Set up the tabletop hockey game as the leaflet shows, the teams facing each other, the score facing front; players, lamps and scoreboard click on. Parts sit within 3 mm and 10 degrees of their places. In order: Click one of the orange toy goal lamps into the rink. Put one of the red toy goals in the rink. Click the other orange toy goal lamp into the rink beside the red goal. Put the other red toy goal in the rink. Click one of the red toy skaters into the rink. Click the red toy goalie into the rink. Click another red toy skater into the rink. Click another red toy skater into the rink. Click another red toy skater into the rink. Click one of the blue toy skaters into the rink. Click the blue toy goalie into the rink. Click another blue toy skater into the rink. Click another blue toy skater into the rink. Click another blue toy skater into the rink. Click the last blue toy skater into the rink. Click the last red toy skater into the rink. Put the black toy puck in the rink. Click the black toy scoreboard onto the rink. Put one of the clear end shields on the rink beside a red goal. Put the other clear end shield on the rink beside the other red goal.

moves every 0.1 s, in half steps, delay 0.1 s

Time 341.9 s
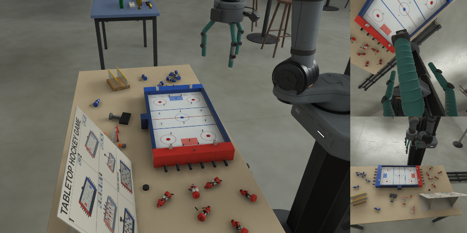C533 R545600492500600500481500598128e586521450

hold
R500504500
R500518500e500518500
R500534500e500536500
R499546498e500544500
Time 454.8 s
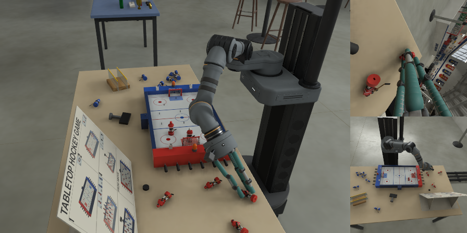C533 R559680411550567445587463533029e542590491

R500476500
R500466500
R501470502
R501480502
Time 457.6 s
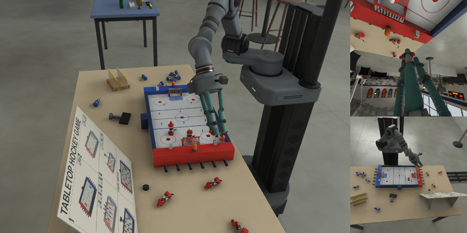C533 R538650454520580443528551581029e549558536

R472498546488478524500
R472498546489478526500
R475498546489478526500
R475498546488478527500
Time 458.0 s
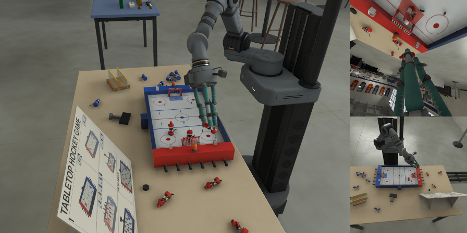C533 R532649465514578439503561579029e550556546

R475500546486478525500
R475500546488478524500
R474502545489478526500
R474504545488478527500
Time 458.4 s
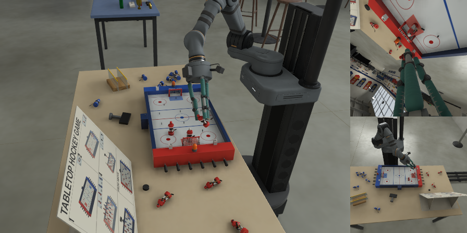C533 R527649475509575434478566572029e552557556

R474504545488478527500e506516541
R475504546488478527500
R475506546486478525500
R474508545486478525500
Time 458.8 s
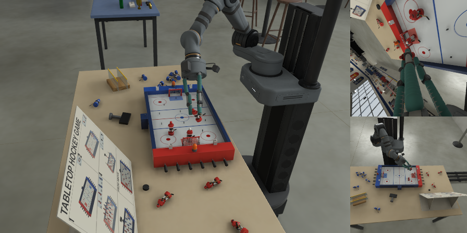C533 R522650485505570429453564561029e553560565

R474512545488478527500
R475514544488478527500
R475516544489478526500
R477520542489478526500
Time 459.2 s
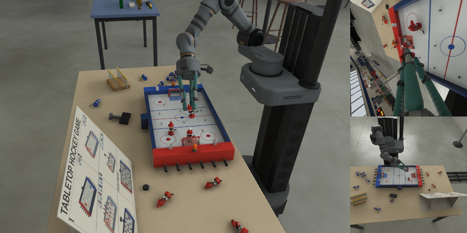C533 R517653495504565424432558546029e552564572

R477524540488478527500
R479530536489480526500
R484536532490484523500
R488540524492488516500
